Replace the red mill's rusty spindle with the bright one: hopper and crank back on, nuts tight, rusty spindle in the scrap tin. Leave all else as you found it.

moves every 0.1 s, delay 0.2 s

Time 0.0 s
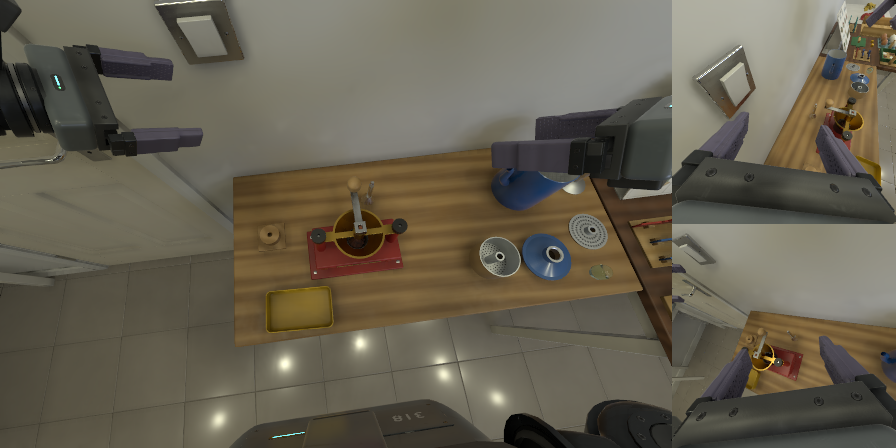C572 R559570299446571546580526555094e651550224 L452572315571553546543519412094e368576232

hold
R500497500 L500497500
R500490500e500490500 L500490500e500491500
R500484500e500485502 L500484500e500483499
R500484500e500484502 L500483501e500482499
R500490500e500489501 L500490500e499488500
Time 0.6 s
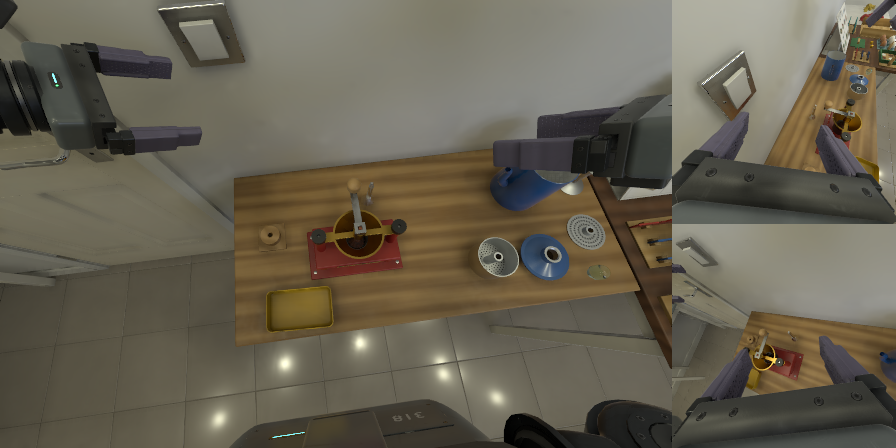C572 R559570299446571546580526555094e651550224 L452572315571553546543519412094e368576232

hold
hold
R500499500 L500499500
hold
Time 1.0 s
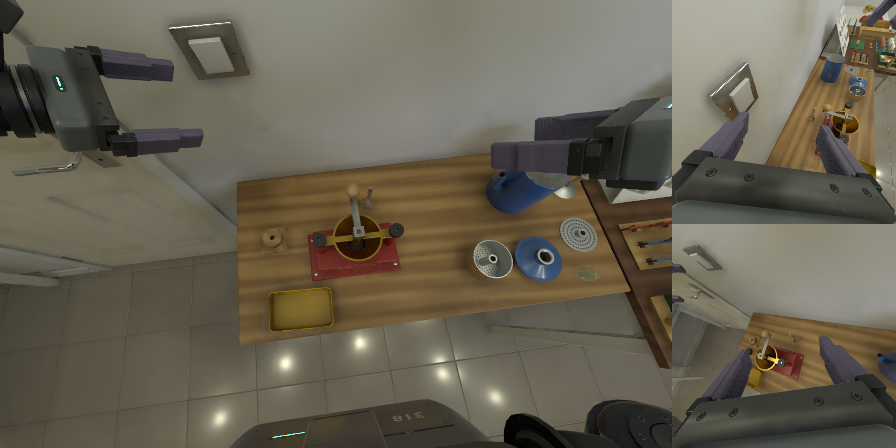C572 R559570299446571546580526555094e651550224 L452572315571553546543519412094e368576232

hold
B498499500
B490497500
B477493500
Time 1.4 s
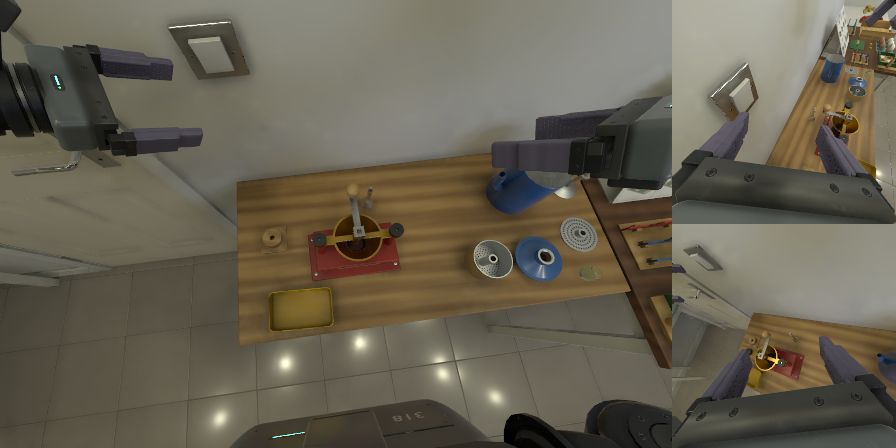C572 R559570299446571546580526555094e651550224 L452572315571553546543519412094e368576232

B464488500
B454485499
B448483499
B444481500
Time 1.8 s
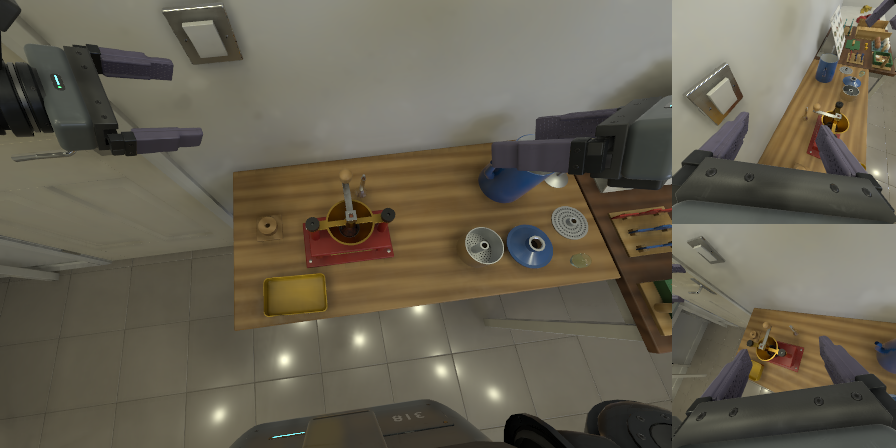C572 R559570299446571546580526555094e651550224 L452572315571553546543519412094e368576232

B444481500
B447483500
B454485500
B464488499
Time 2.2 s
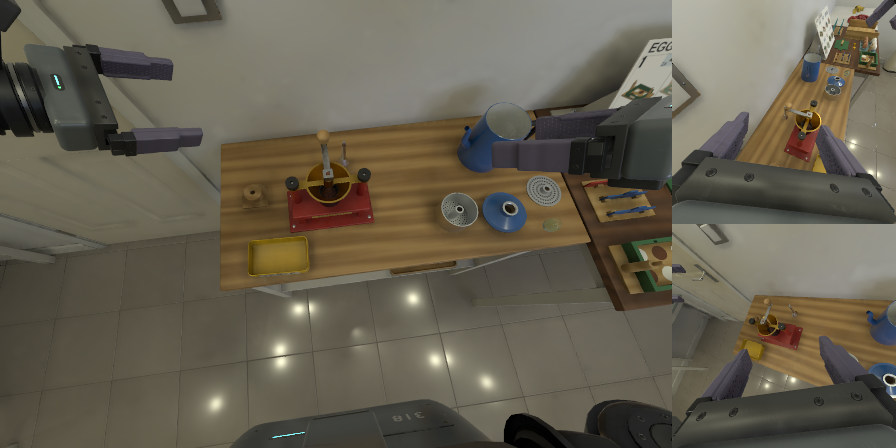C572 R559570299446571546580526555094e649550227 L452572315571553546543519412094e367576235

B476492499
B489496500
hold
hold
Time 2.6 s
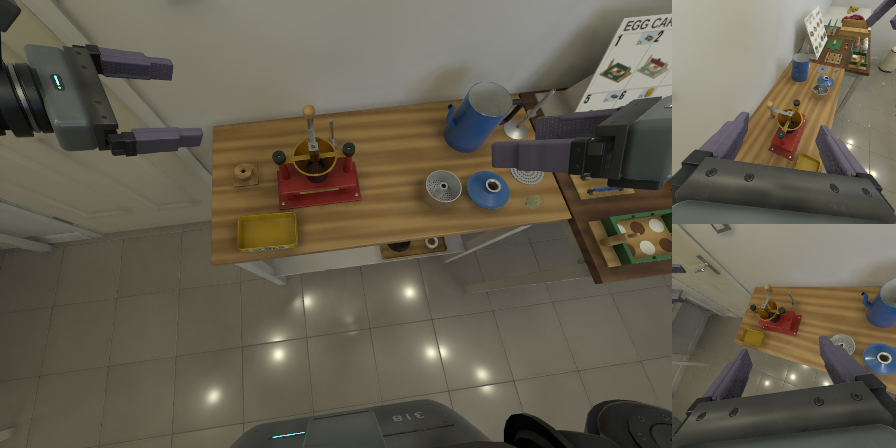C572 R559570299446571546580526555094e651550224 L452572315571553546543519412094e368575232

hold
hold
hold
hold
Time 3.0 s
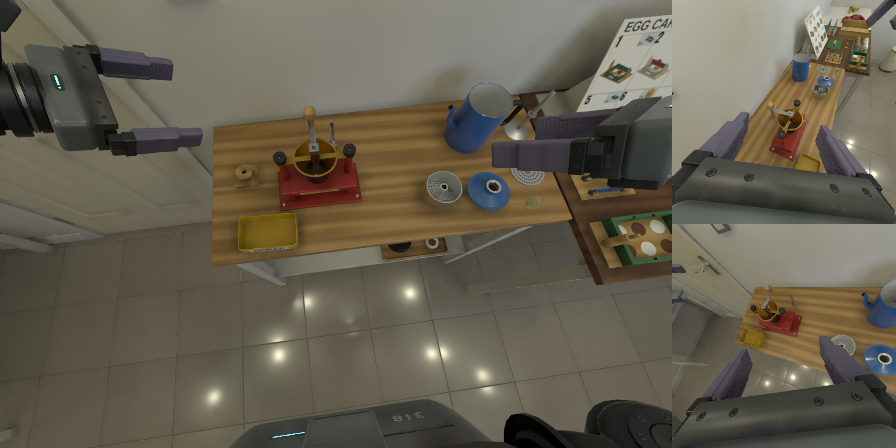C572 R559570299446571546580526555094e651550224 L452572315571553546543519412094e368576232

R492504500499499505460e501514507 L499508501498495500460
R482509500497498510460e501500492 L499517502495491501460
R480510501496499512460e500486480 L499520502494490501460
R484509501496499512460e501499490 L499519502494489501500
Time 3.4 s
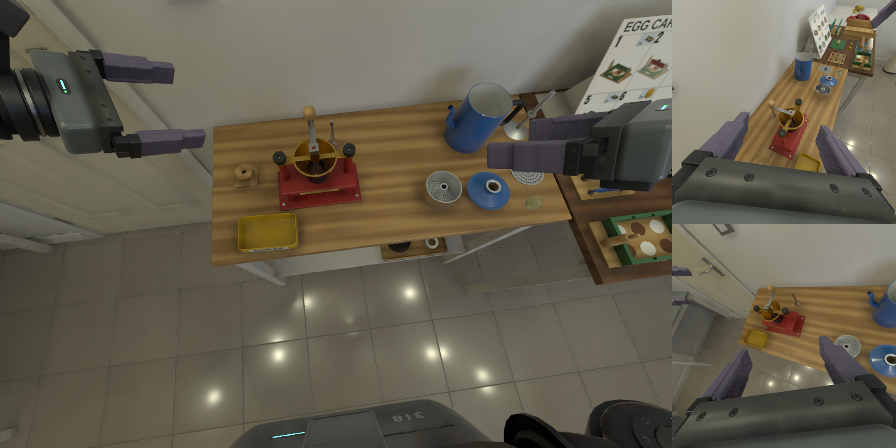C572 R555572299440567543576533555090e651551223 L452576316567555549549516414094e368576231

R480510501496499514471e502512501 L498522503494488502464
R468516502492500517500 L497532504492482502500
R458522503487502520500 L496542504490476501500
R458524506485504515500 L497542505491475500500
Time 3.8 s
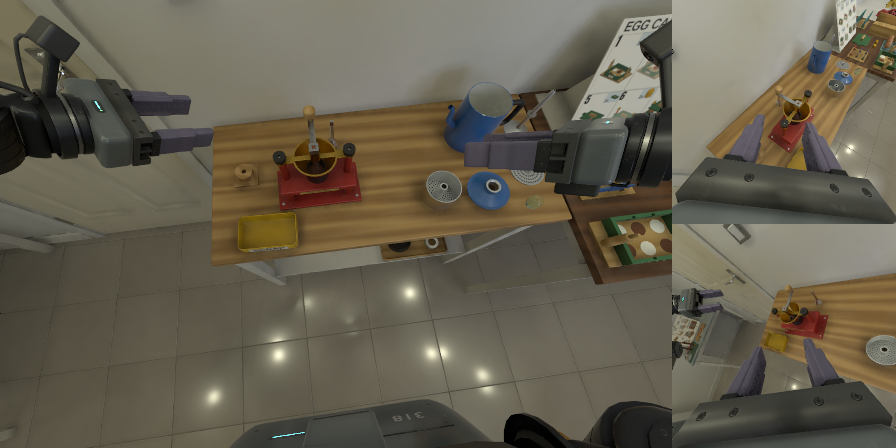C572 R542579300424554536565557550048e651555224 L451590317552564557570507429047e369578232

R463521508485505508500e486553559 L497537504493477501500e505504509
R465521510485507503500e475541560 L496536504495477501500e505500510
R464523512486509496500e463529569 L496539504495475500500e505499513
R462525515488510490500e449519577 L496537503496476499500e509497516
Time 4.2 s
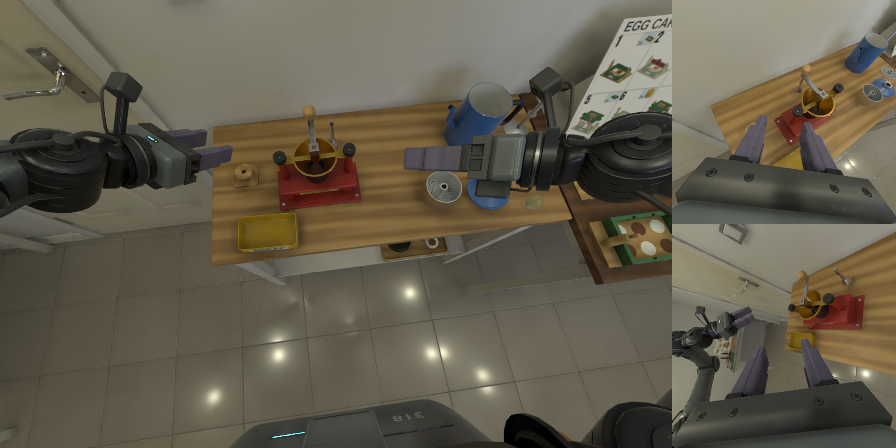C572 R527588303420552531560573532047e645576249 L450605319532569565589502454047e371581236

R461524520494511483500e435503579 L497521503498486500500e505497512
R462524522501511479500e430479571
R465520522508509477500e432459557
R471517521512508477500e432447542 L500500499500500500500
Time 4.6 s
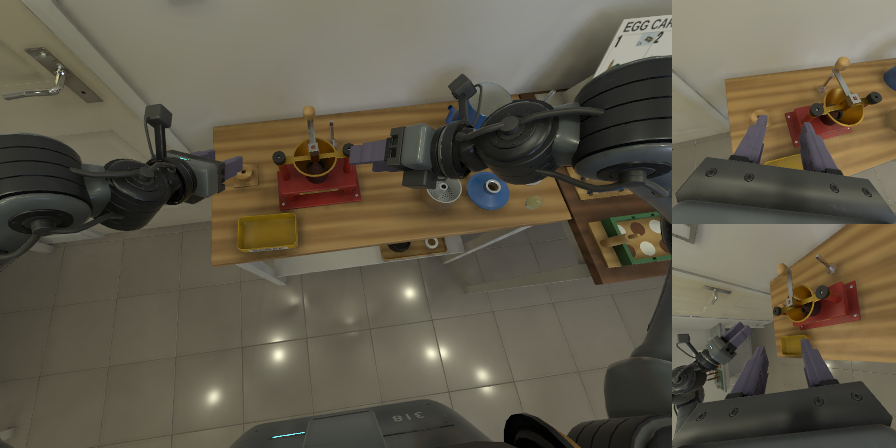C572 R510599311440571536579560514047e618577282 L449615320517572567597500475047e373580240

R474514522516507477500e430437530
R475512523519506477500e425428517
R476511523522505477500e416428504
R478510522523505478500e408439491
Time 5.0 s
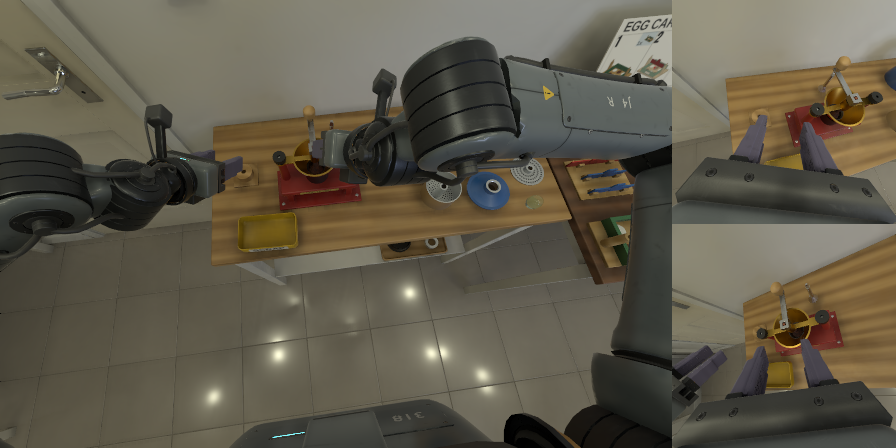C572 R497606321471575559596525515047e587550296 L449615320517572568597500475047e373580240

R485505515516504485500e432461487
R494502506e472486493
R501501501501500499500
hold
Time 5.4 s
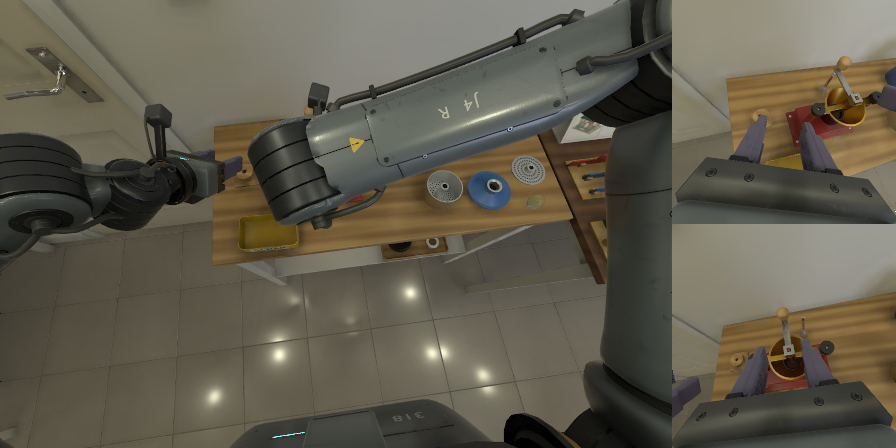C572 R491608328491564577599500512047e560532292 L448615320517572567597500475047e373580240

R499501499
hold
hold
R499500500 L499501501
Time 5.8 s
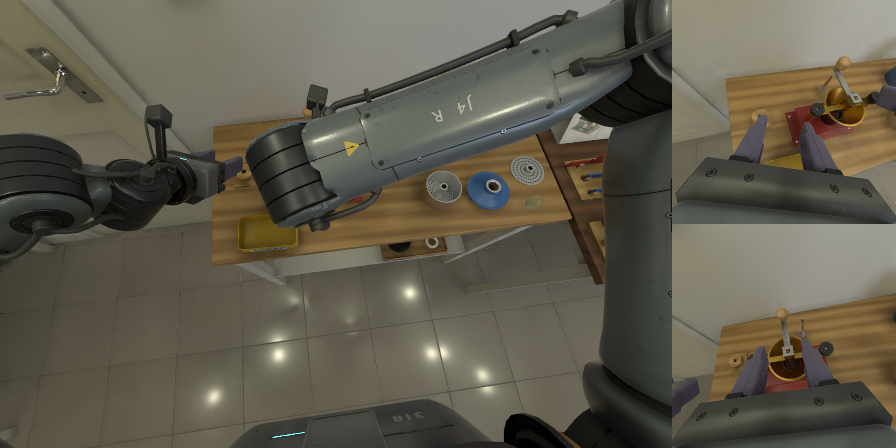C572 R491608328490563577599500513047e560533292 L448615320517572567597500475047e373580240

hold
hold
hold
R500517509e495496498
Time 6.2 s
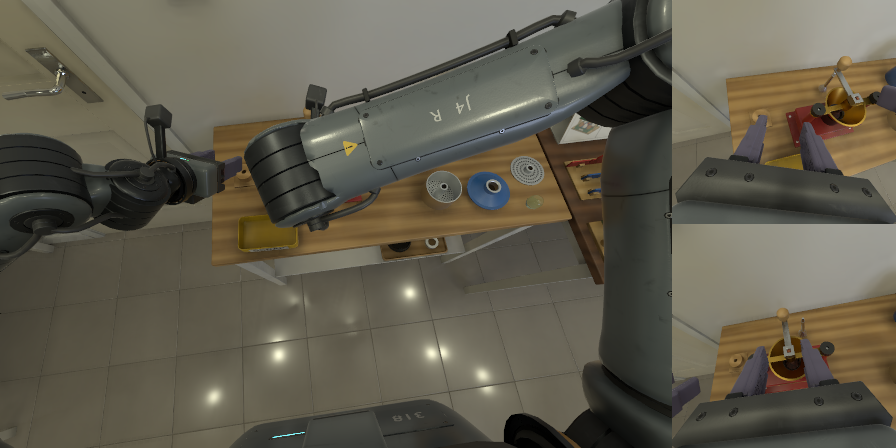C572 R490608328490564577599500513047e559533292 L448615320517572567597500475047e373580240

R500532517e489495496
R499531517e491503500
R499524513e496511504
R499520510e498512505
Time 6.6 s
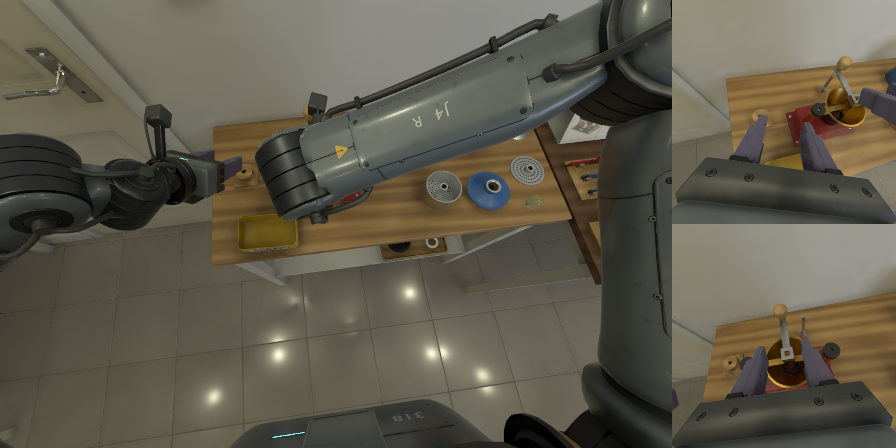C572 R490618334490563577599500513047e556532292 L448615320517572567597500475047e373580240

R499516507
R499509503
R500502501
hold
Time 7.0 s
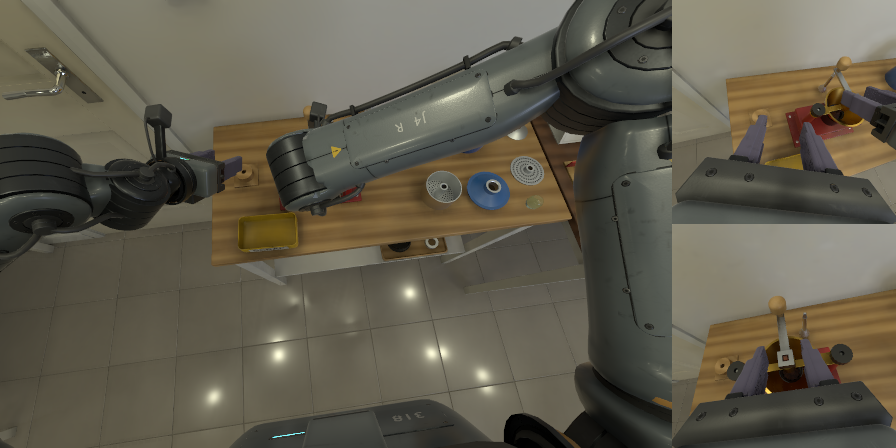C572 R490625337490564577599500513047e555537293 L448615320517572567597500475047e373580240

R501500500500500500460
R500500500500500500460
R500500500500500500460
hold
